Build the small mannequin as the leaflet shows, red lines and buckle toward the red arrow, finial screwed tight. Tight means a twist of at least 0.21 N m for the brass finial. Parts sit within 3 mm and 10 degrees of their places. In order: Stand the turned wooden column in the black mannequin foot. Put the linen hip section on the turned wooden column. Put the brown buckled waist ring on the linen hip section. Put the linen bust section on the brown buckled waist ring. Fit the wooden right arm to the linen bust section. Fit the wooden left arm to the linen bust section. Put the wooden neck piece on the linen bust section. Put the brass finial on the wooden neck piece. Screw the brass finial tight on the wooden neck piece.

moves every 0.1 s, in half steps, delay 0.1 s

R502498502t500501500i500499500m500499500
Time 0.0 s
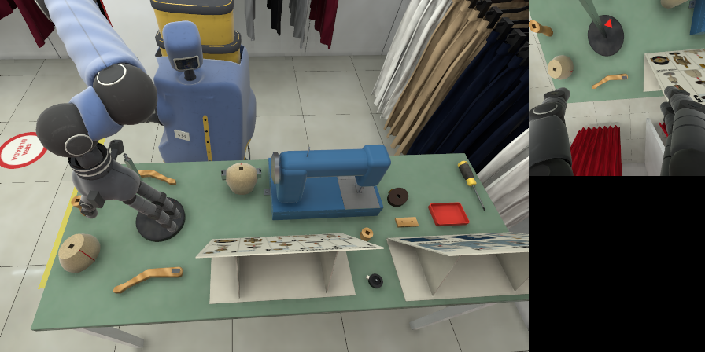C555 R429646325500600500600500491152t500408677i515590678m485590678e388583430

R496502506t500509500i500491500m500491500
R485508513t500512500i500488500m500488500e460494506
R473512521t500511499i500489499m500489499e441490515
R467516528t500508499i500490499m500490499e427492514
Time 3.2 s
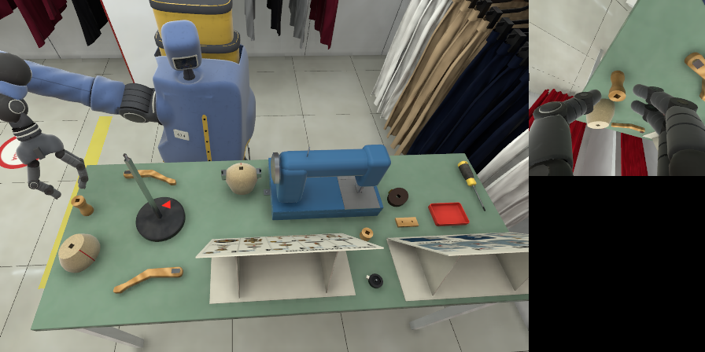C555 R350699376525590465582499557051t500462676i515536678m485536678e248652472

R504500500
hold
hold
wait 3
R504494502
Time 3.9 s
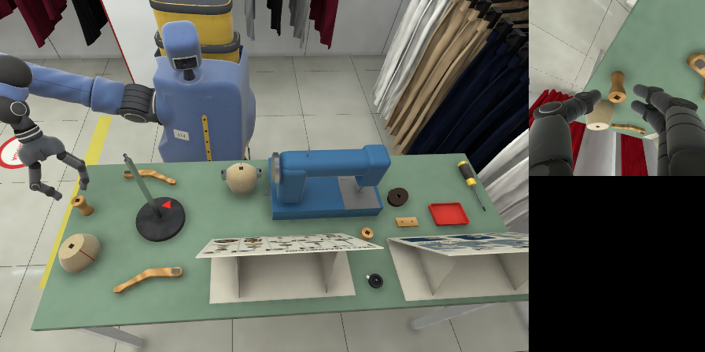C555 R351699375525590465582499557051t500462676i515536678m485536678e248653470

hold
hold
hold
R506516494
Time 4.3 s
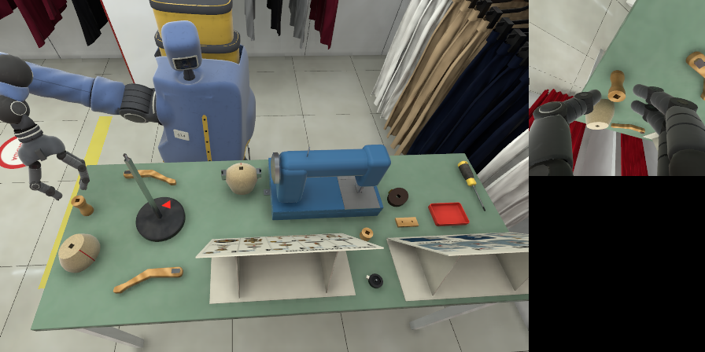C555 R351699375525590465582499557051t500462676i515536678m485536678e248652470

R509536487502500500500
R513542485
R513538485
R511534489e494514492
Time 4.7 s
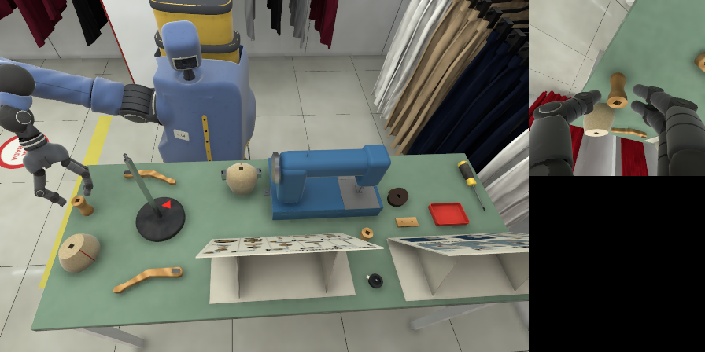C555 R352706373525591466582499557051t500462676i515536678m485536678e248653467

R509530489e494512496
R510520493
R506514496
R504506498
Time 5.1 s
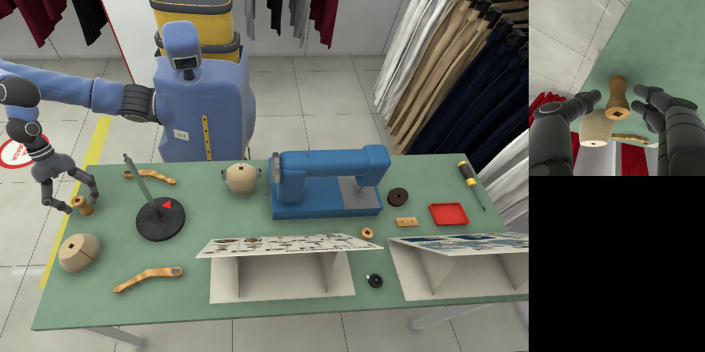C555 R354712370525591466583499556051t500462676i515536678m485536678e248654464

hold
hold
Rt500504500i500496500m500496500
Rt500512500i500488500m500488500
hold
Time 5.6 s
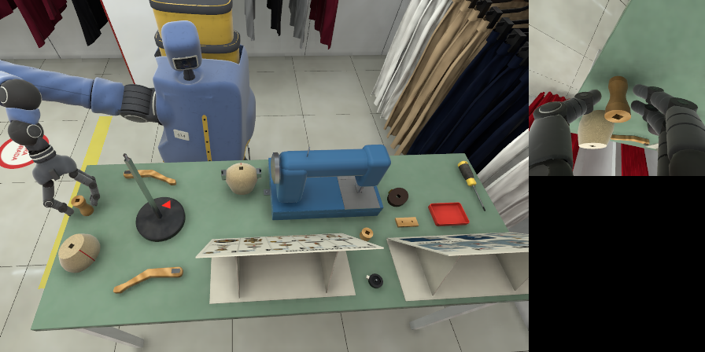C555 R355714370525591466582499557050t500463676i515536678m485536678e248654463

Rt500512500i500488500m500488500
Rt500506498i500496499m500496499
Rt500514494i500490496m500489496
Rt500524489i500483493m500482493
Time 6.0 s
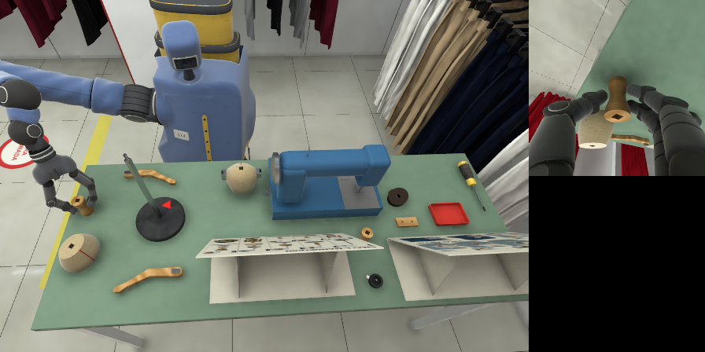C555 R355714370525591466582499557030t500473677i515525678m485526679e248654464

Rt500525490i500482493m500480493
Rt500525490i500480493m500479493
hold
hold
R502478502
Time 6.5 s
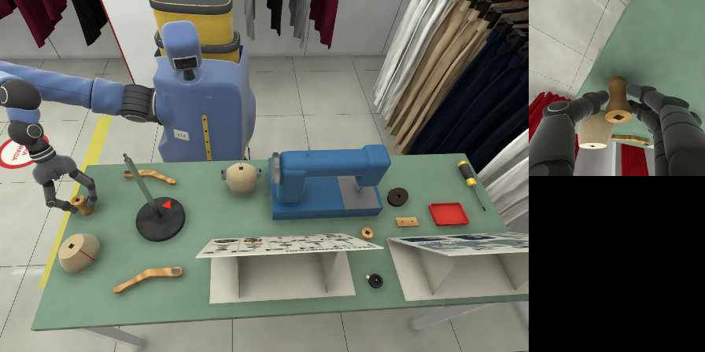C555 R355714370525591466582499557027t500475675i515525677m485525678e248654463

R504456502
R512438501500494500500e508478506
R522424497500488500500e516466503
R538410494500480500500e524454493
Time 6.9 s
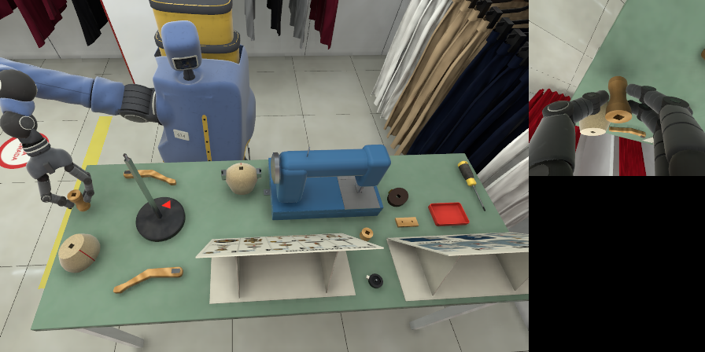C555 R356704369526590466581499559027t500475675i515525677m485525678e250651464

R552402493500474500500e531448484
R560398493500470500500e537442480
R562400493500466500500e541444478
R564400491500462498500e545444476
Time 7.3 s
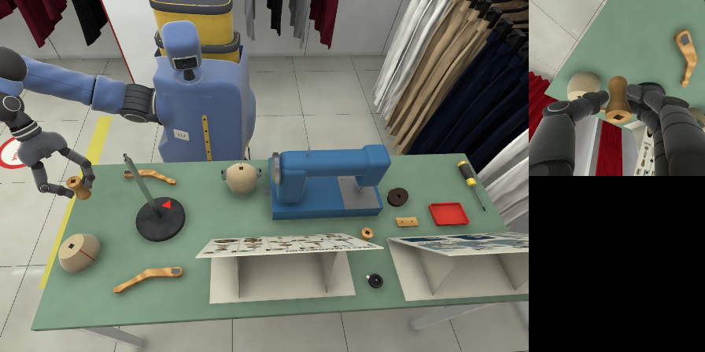C555 R367682368532591473567499575027t500475675i515525677m485525678e258637460

R564402491500460498500e549444475
R566400491498458500500e555440473
R566402491498458500500e559438473
R566400491500458498500e567436474
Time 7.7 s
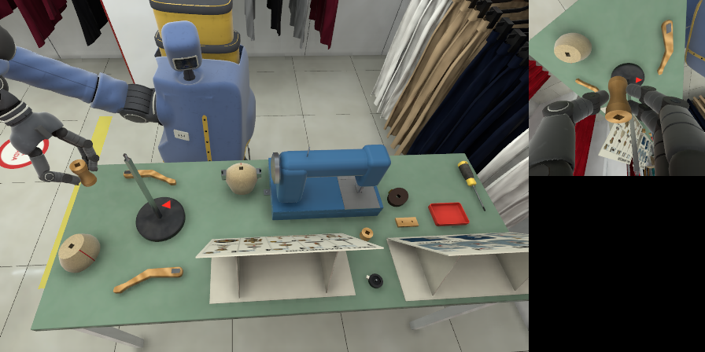C555 R381660365539590484540499592027t500475675i515525677m485525678e270623454

R564402493500458498500e577432480
R564402493500460500500e587428485
R566400491498462500500e602422491
R564408491498466500500e608424500
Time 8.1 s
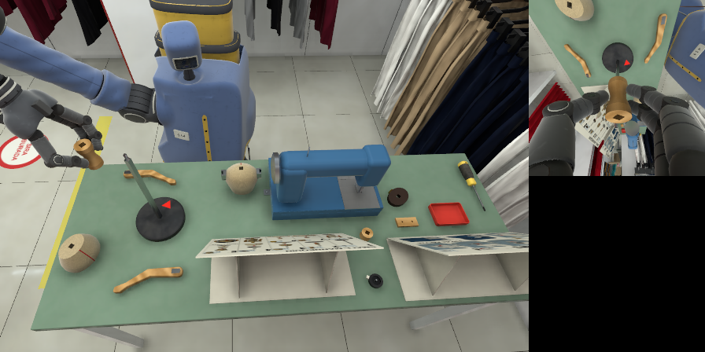C555 R394641364543590496513499599027t500475675i515525677m485525678e289606450

R564416493500470500500e615426508
R564434493500476500500e604438505
R564456493500482500500e582460496
R554488493500488500500e541490480
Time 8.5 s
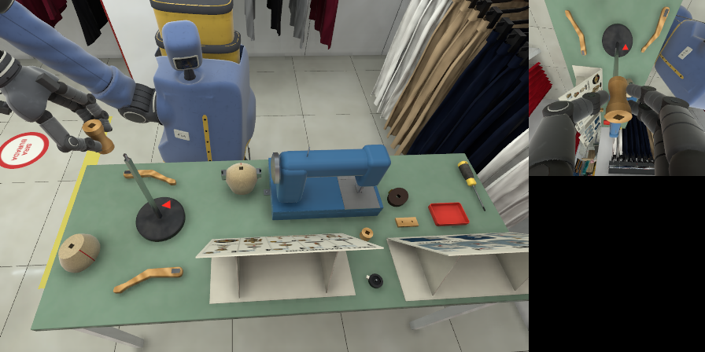C555 R409622361543590506488499599027t500475675i515525677m485525678e315589450

R542514496500492500500
R522522499500494498500
R508520502
R502512504
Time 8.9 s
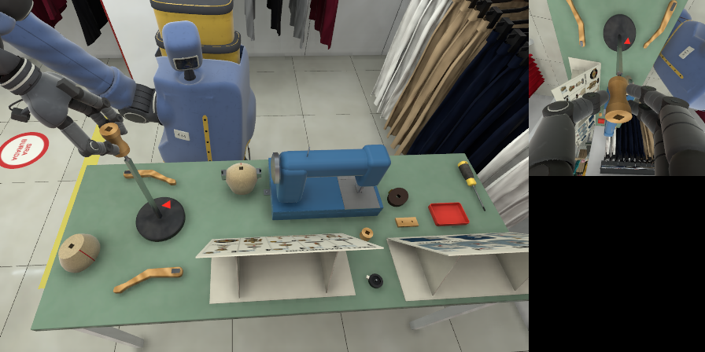C555 R417625360543590509481499598027t500475675i515525677m485525678e320588445

hold
hold
hold
hold
hold
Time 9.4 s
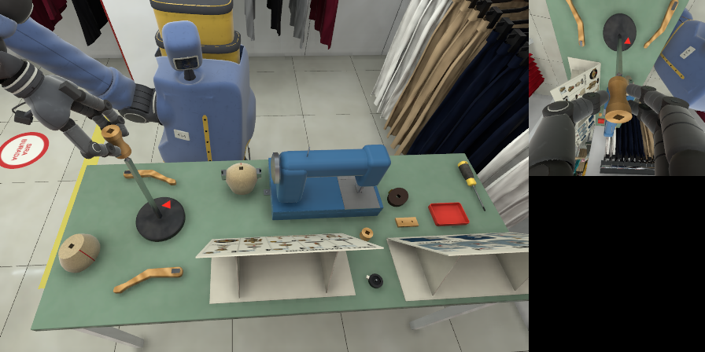C555 R417626360543590508482499598027t500475675i515525677m485525678e317590443

R502500502500498502500
R504502502
R504502502502496504500
R502504502504496504500
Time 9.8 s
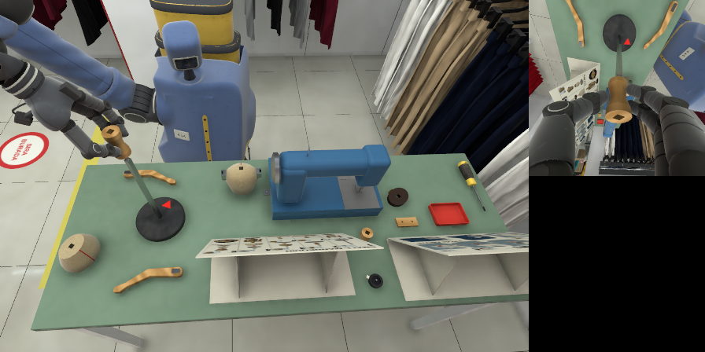C555 R417626360542590509481499598027t500475675i515525677m485525678e318589444

R506504504
R502506502500498502500
R500508502
R504508504
